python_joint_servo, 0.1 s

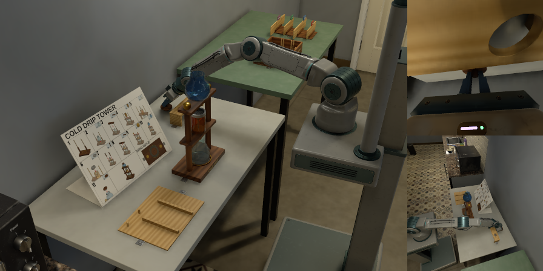R joints 21 80 23 52 -54 17 33, 857 -148 41, 61 -10 -79, 16 99 0, 15. Torso joints 596. Base. Camera -68 1550 1167, 33 -76 -56, -92 -39 -1
arm.servo_j([0.361, 1.389, 0.409, 0.909, -0.948, 0.298, 0.581])
arm.gripper.move(0.015)
torso.move(0.596)
base.move(0.000, 0.000, 0.000)

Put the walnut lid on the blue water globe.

arm.servo_j([0.365, 1.314, 0.408, 0.973, -0.933, 0.314, 0.588])
arm.gripper.move(0.011)
